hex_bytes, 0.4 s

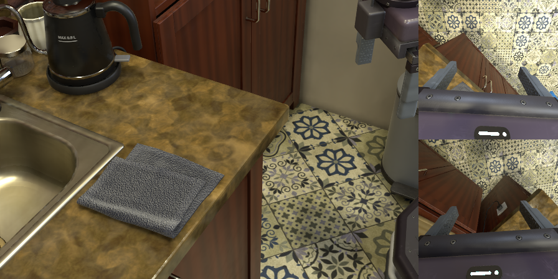R 119 442 1087, 0 100 0, 24 0 -97, 110. L 204 464 615, 0 100 0, 24 0 -97, 110. Camera 1490, -3 67 74, 100 5 0

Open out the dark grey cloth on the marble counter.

7FD7FA7FD8008008000007707B083C82C7B788E438
